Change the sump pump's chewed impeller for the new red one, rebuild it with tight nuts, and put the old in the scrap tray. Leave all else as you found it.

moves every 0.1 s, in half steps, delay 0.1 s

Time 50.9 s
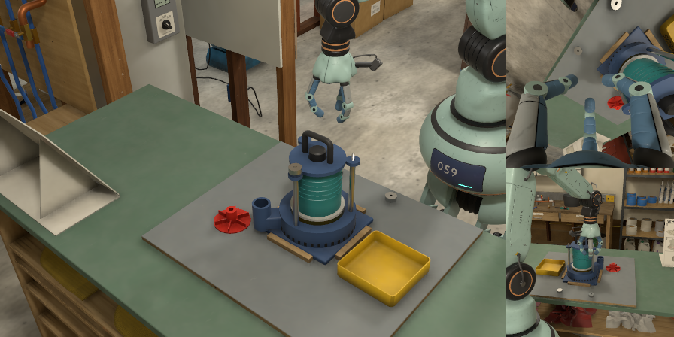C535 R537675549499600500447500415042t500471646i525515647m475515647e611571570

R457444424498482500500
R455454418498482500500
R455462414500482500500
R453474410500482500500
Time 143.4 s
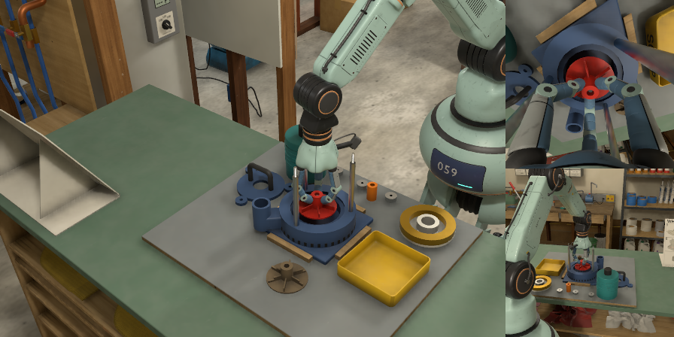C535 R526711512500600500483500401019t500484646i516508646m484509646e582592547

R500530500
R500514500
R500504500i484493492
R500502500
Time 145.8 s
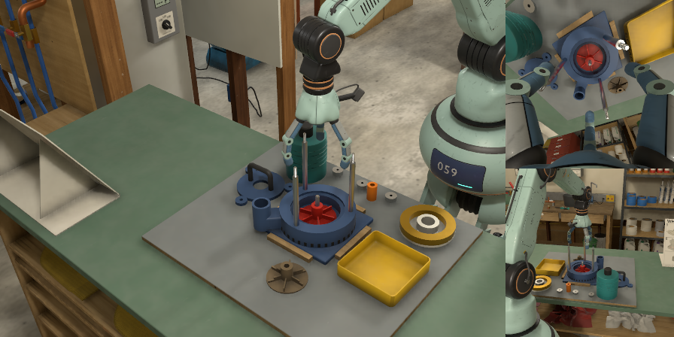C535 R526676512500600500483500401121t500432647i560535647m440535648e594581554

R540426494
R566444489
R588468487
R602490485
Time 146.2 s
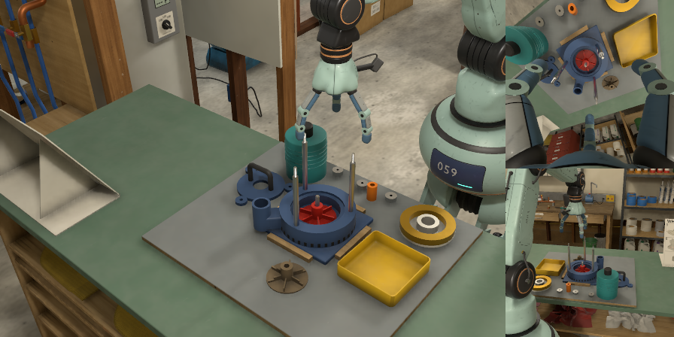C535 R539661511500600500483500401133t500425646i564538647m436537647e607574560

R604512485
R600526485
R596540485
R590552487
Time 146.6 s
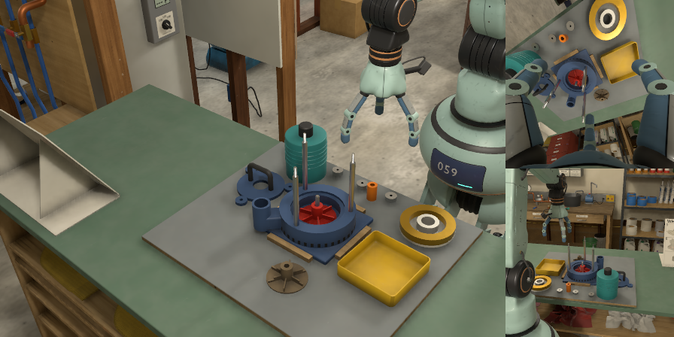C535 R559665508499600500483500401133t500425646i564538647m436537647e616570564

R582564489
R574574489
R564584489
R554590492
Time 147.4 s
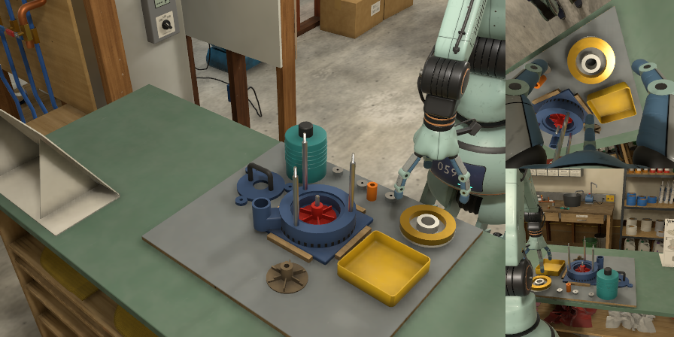C535 R585700504500600501483501401133t500425646i564538647m436537647e616572556

R504562500
R502538500
R502516500
hold
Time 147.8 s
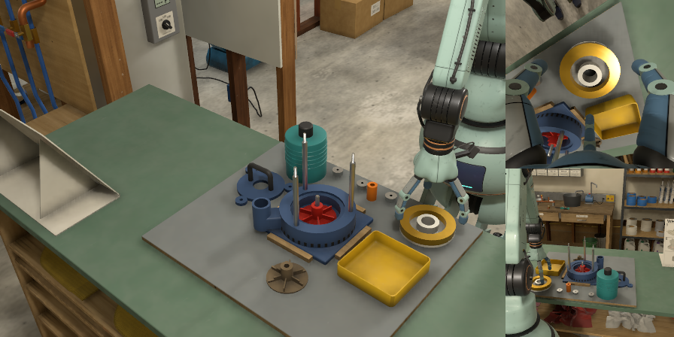C535 R586712504500600500483500401133t500425646i564538647m436537647e611577546

R500500500
hold
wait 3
R498514500
R498528500
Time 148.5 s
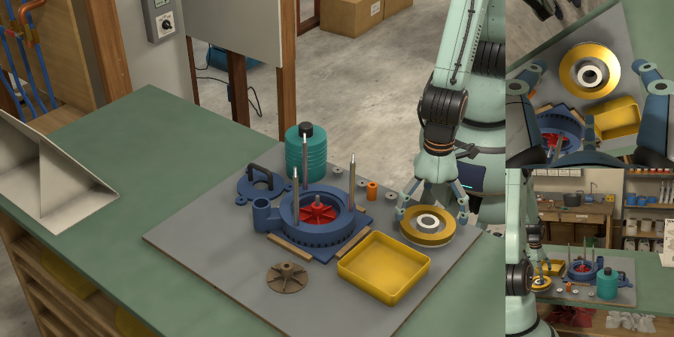C535 R586712504500600500483500401133t500425646i564538647m436537647e611577546

R498540500
R500542500
R500534500
R500522500
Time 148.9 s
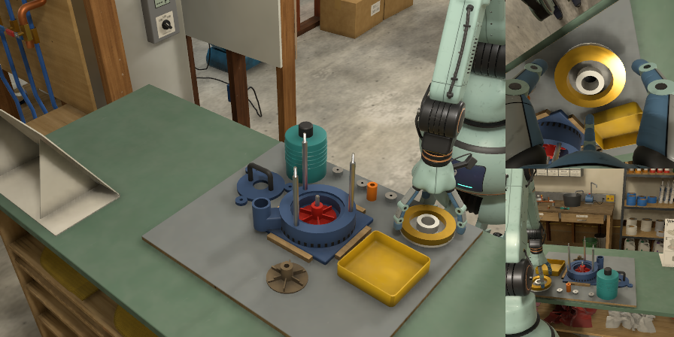C535 R586721504500600500483500401133t500425646i564538647m436537647e606582540

R500510500
hold
hold
hold
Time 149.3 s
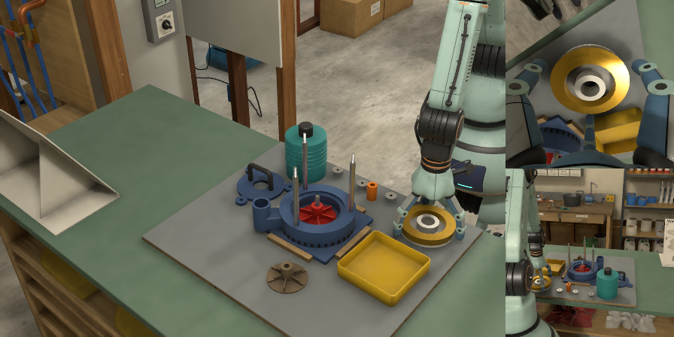C535 R586723504500600500483500401133t500425646i564538647m436537647e606583539

Rt500515500i491494499m509495499
hold
Rt500512500i491494500m509495500
Rt500498501i497498501m502499501
Rt500512502i477487502m520488502
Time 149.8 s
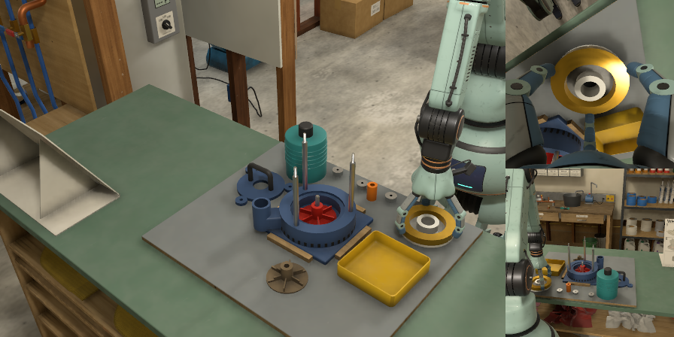C535 R586723504500600500483500401112t500437647i558533646m445532647e606583539

Rt500528499i458476495m539477495
Rt500538495i449471488m548472488
Rm548474488
Ri451473488
hold
Rm548473487
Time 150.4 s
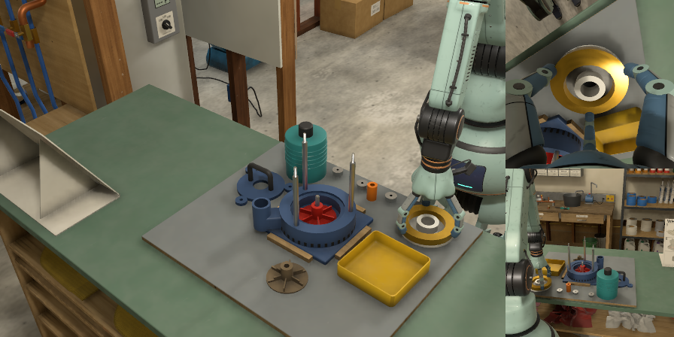C535 R586723504500600500483500401106t500439648i554531647m447530648e606583539

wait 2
R500482500
R500456500
R500424500
R498396500
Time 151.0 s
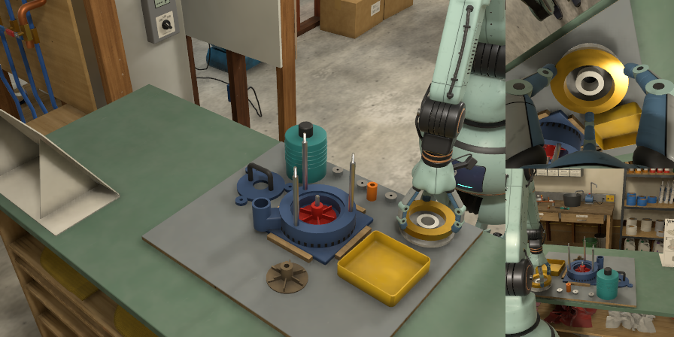C535 R586715504500600500483500401106t500439648i554531647m447530648e609578545

R492386502
R484386504
R472390504
R462394506
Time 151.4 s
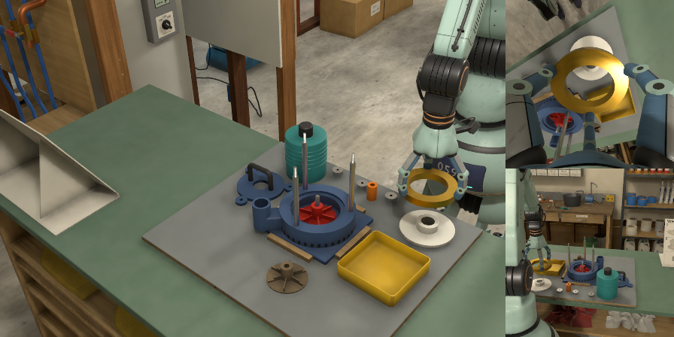C535 R583694505500600500483500401106t500439648i554531647m447530648e617572557

R448402508
R436408509
R424420509
R416432511
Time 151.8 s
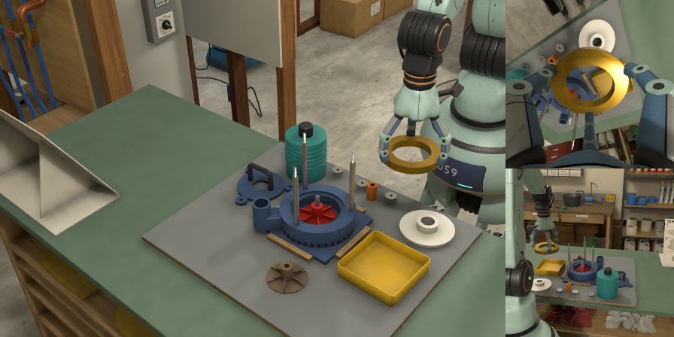C535 R569672507501600500483500401106t500439648i554531647m447530648e620569565

R408444513
R402454515
R396470515
R392484515
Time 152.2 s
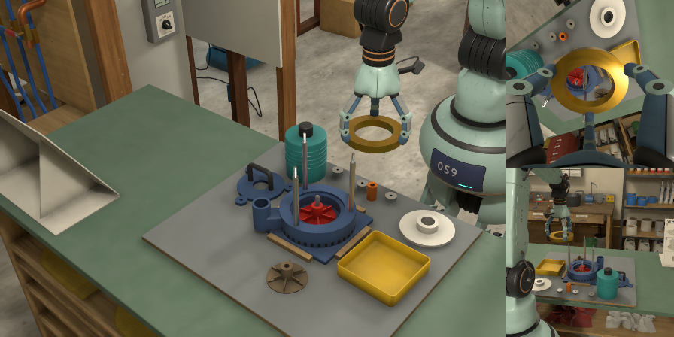C535 R551663509501600500483500401106t500439648i554531647m447530648e614571563

R396502513
R406518513
R432538509
R460556506i451474488
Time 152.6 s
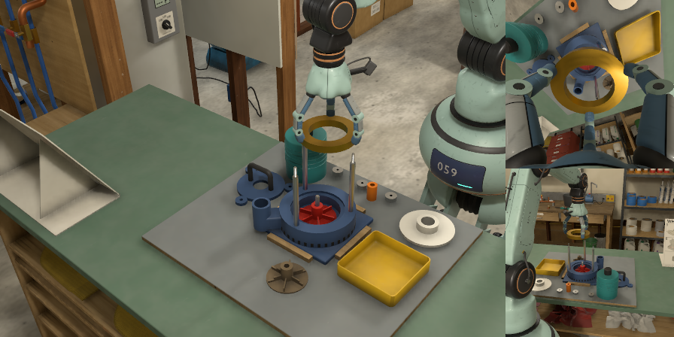C535 R529665512501600500483500401106t500439648i554531647m447530648e601577557

R482578502
R496594500
R502602500500500502500
R502602500
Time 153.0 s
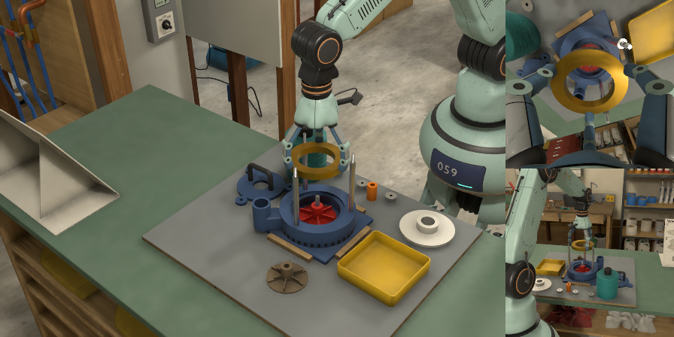C535 R526684512501600500483500401106t500439648i554531647m447530648e593582554

R502596500
R502586500
R502560500
R504534500
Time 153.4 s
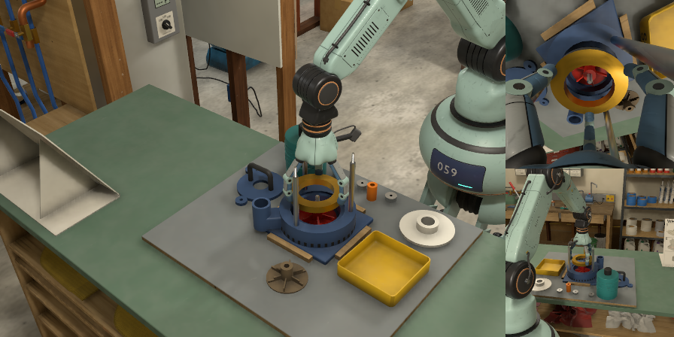C535 R526705512500600500483500401106t500439648i554531647m447530648e585589549

R502510500
hold
hold
hold
hold
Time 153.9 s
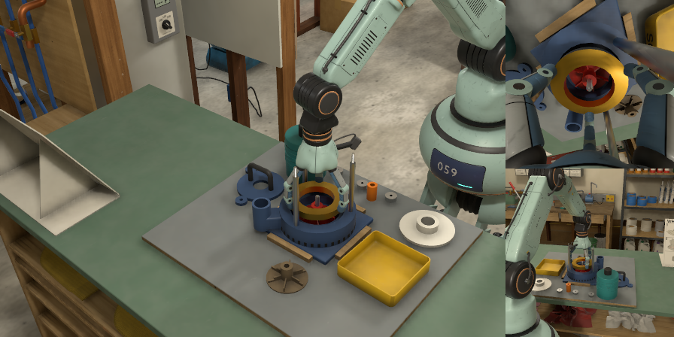C535 R526708512500600500483500401106t500439648i554531647m447530648e583591548

Rm549474487
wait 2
R502498502
R504502502
R504506502
R502506500
R502506500
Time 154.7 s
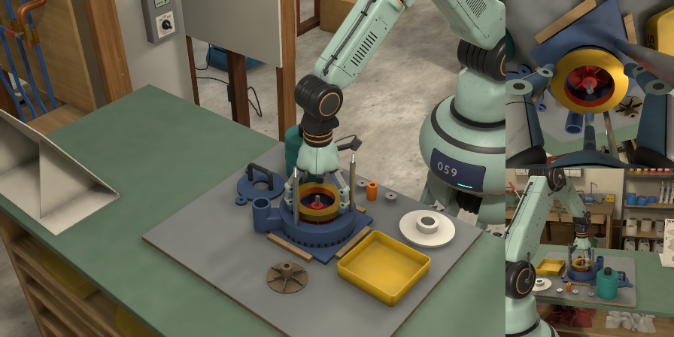C535 R526710512500600500483500401106t500439648i554531647m447530648e583591547

R502504500
R502504500
R500504500
R500504500
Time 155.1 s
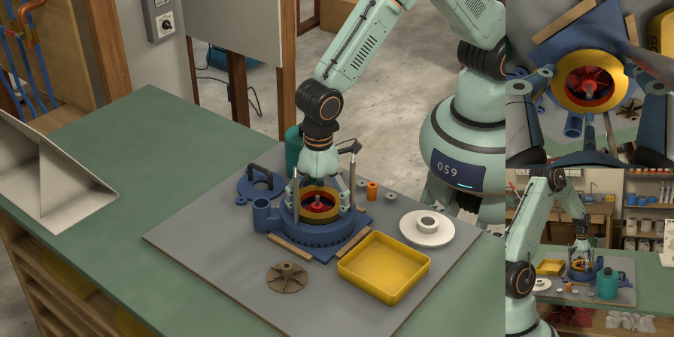C535 R526712512500600500483500401106t500439648i554531647m447530648e582592547

R500504500
R500504500
R500494500
R500494500
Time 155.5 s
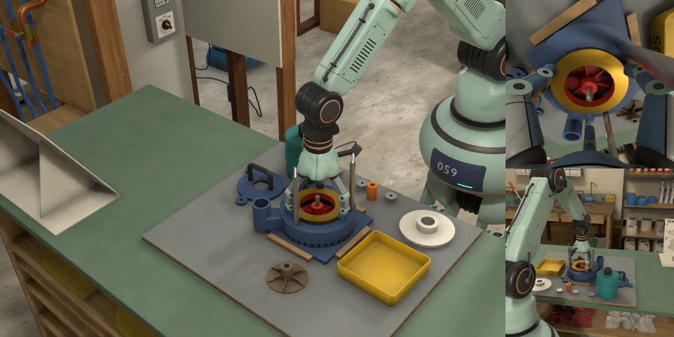C535 R526713512500600500483500401106t500439648i554531647m447530648e582592547

R500496500
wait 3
Rt499535496i453475490m547476489
R502500500t500517500i476488499m524488499
Rt500499500i500500501m500500501
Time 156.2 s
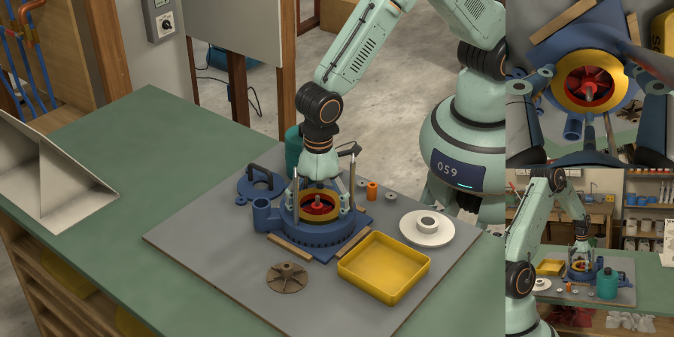C535 R526713512500600500483500401107t500439648i554531647m447530648e582592547

Rt500498500i502501500m498501500
Rt500496500i504502500m497502500
Rt500487499i510505500m490506500
Rt500486498i511506499m488507498
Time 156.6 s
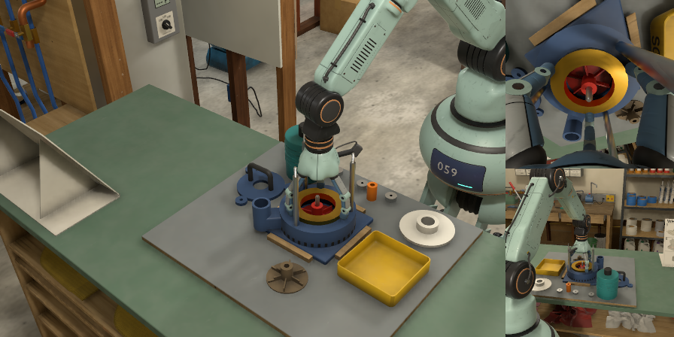C535 R527713512500600500483500401114t500435648i557533648m444532648e582592547

Rt500492499i506503499m493505499
Rt500499500i500500499m499501499
R500486500
R500464502
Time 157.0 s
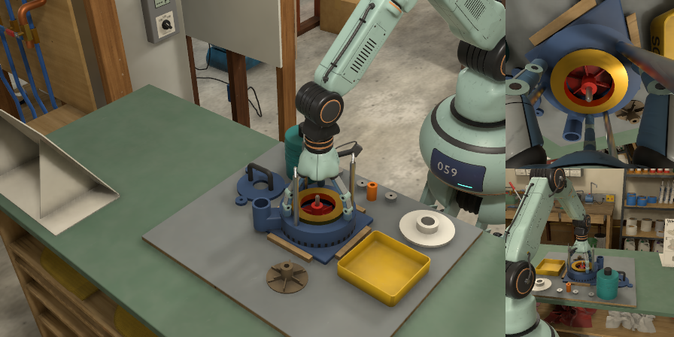C535 R526712512500600500483500401132t500426647i564536647m436537647e582592547

R500438502t500501500
R500412500t500502500i499500500
R500396500t500512500i490495500m509495500
R500388500
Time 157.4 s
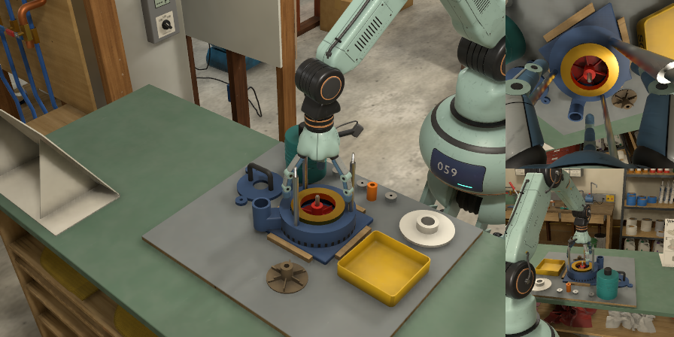C535 R526694512500600500483500401127t500429647i562536647m438536647e589585551

R500390500t500510500i490494500m509495500
R500396500t500505500i490494500m508495500
R510408498t500504500i490494500m509495500
R528426496t500504500i490494500m509495500
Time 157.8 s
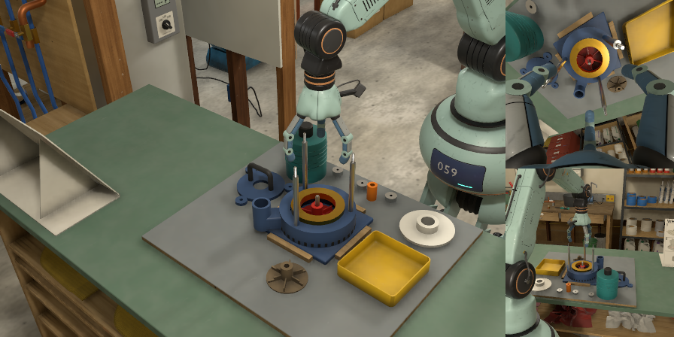C535 R527674512500600500483500401104t500439647i550529647m448530647e595580555

R556446492t500506500i490494500m509495500
R584466487t500508500i490494500m509495500
R604486485t500508500i491495500m510494500
R608506485t500508500i496498500m509495500
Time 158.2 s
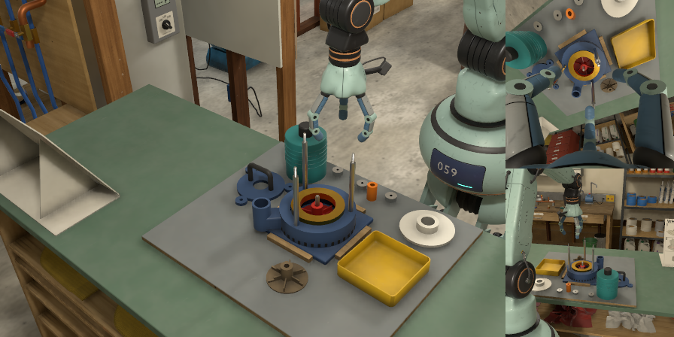C535 R544664510499600500483500401079t500448647i538522647m459524647e609573561

R606524485t500508500i497498500m504497500
R602538485t500503500
R596550485t500510498i485492496m514492496
R590562487t500505500i499500500m502499500
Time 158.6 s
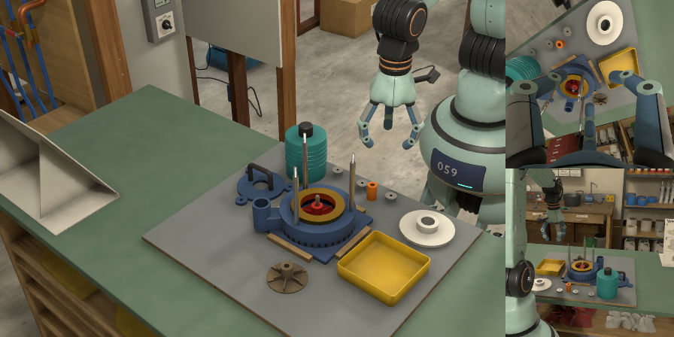C535 R564670507499600500483500401069t500454647i535520647m464521647e617570564

R580576489t500505500
R568586491m494503501
R554594490m497502500
R542600492
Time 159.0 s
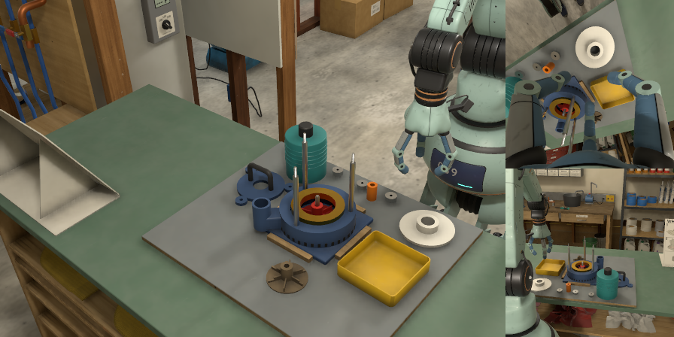C535 R582690505499600501483500401063t500460647i534520647m466519647e619571560

R530602496
R518596498
R508578498
R502550498
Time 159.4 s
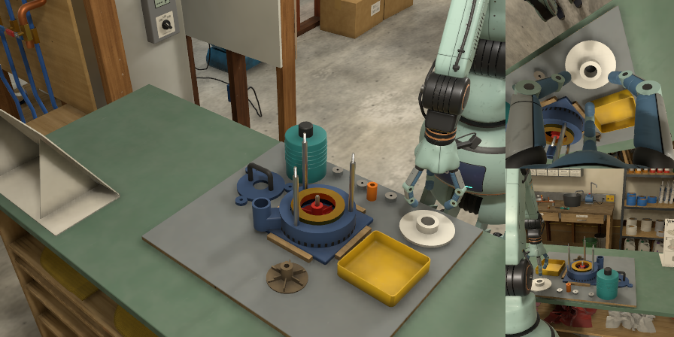C535 R586708505500600501483501401063t500460647i534520647m466520647e613575551

R500528500
R500510502
hold
hold
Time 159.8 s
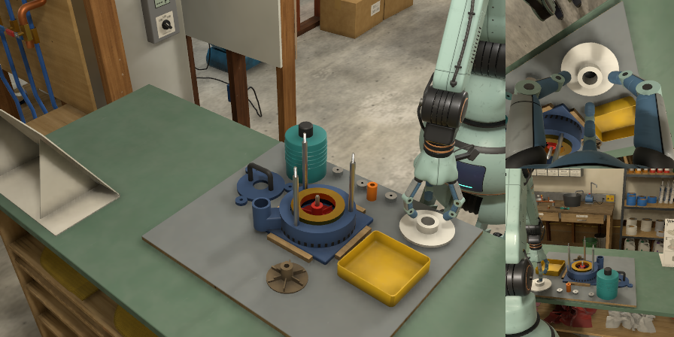C535 R586713504500600500483500401063t500460647i534520647m466520647e610578546

hold
R500512500
R500526500
R500538500
R498542498
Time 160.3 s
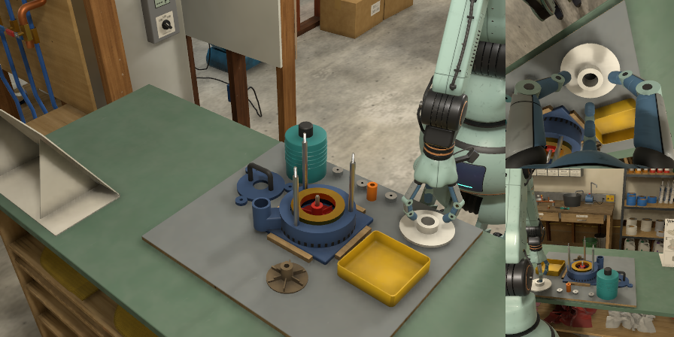C535 R586716505500600500483500401063t500460647i534520647m466520647e609579544

R500534498
R500522500
R500510502
hold
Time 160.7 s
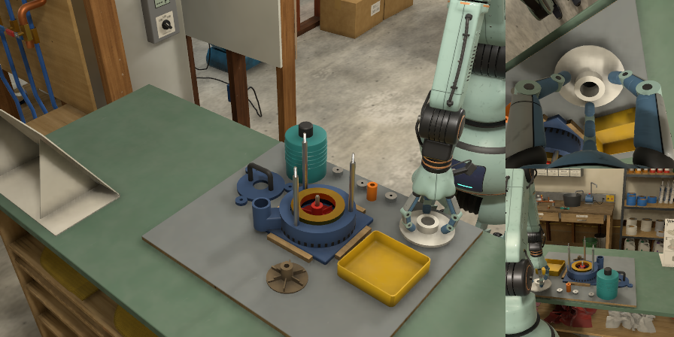C535 R586724504500600500483500401063t500460647i534520647m466520647e606583539

hold
hold
Rt500512500i490494500m510494500
hold
Rt500513500i489493500m510494500
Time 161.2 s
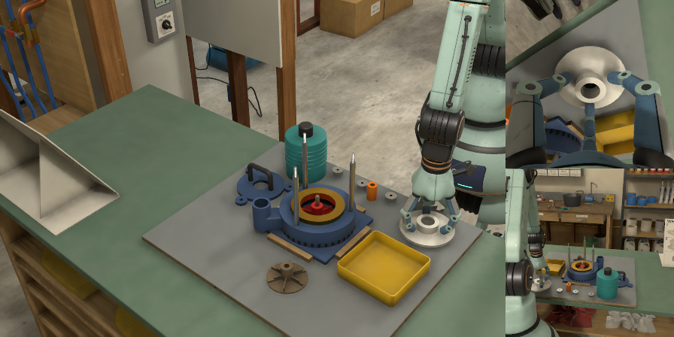C535 R586724505500600500483500401054t500465647i531518647m469518647e606583539

Rt500503499i497498499m503498499
Rt500505498i492495497m506496498
Rt500510496i487492494m512493495
Rt500512495i484491493m515492493
Rt500512495m516492493
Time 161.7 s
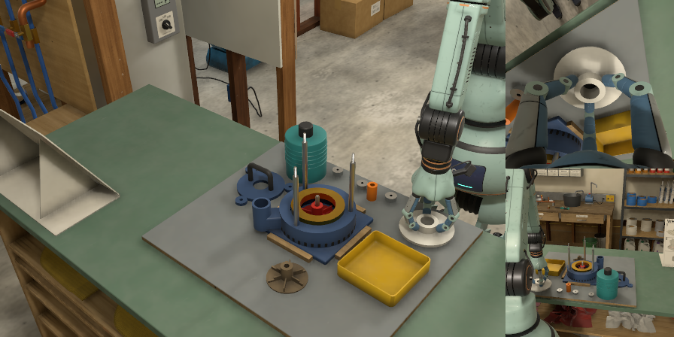C535 R586724504500600500483500401040t500472646i525514646m475514646e606583539

R500488500
R500468500t500511496m515492494
R498444500
R494418500
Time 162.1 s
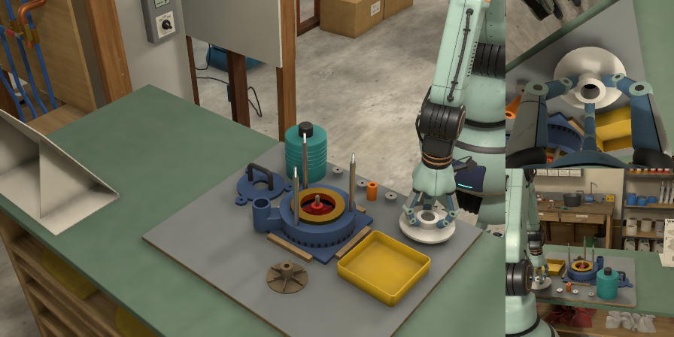C535 R586719504500600500483500401040t500473646i525514646m476514646e607581541

R490402502
R484396504
R474394504
R466398506
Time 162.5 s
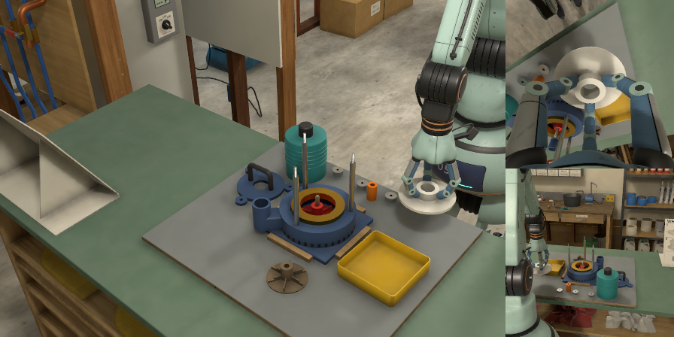C535 R583698505500600500483500401040t500473646i525514646m476514646e615573554

R456402506
R448406508
R438412507
R428420509
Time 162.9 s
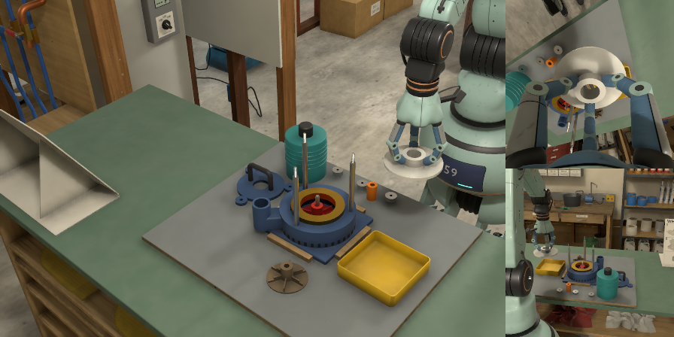C535 R571674506500600500483500401040t500473646i525514646m476514646e620569565

R418432511
R410442513
R402456513
R398470513
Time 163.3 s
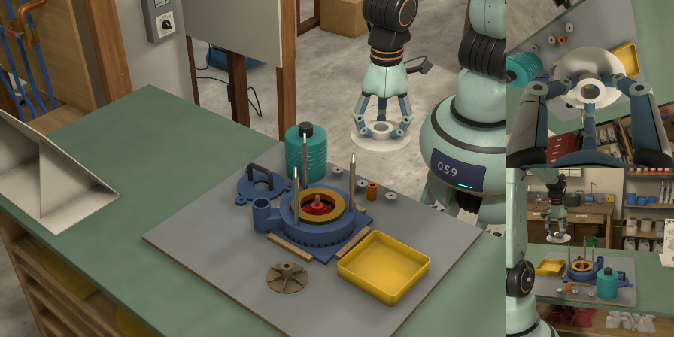C535 R555662508500600500483500401040t500473646i525514646m476514646e617570564

R396488513
R396508515
R412530513
R438548507
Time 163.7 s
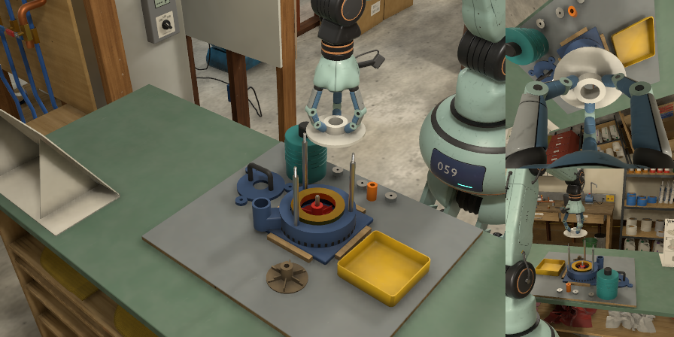C535 R532661511501600500483500401040t500473646i525514646m476514646e604575559

R466566504
R488584502
R498598500
R502604500
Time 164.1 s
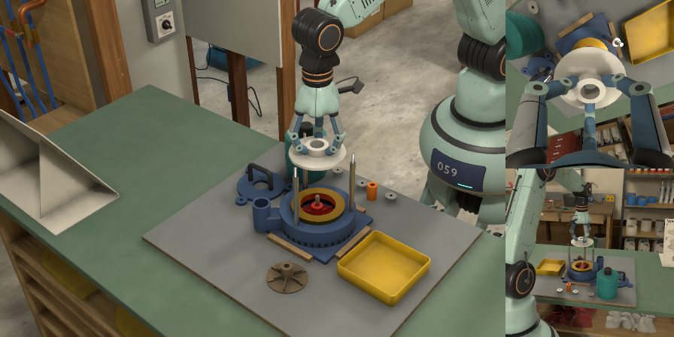C535 R526680512500600500483500401040t500473646i525514646m476514646e593582554

R502604500
R500596500
R500576500
R500550500
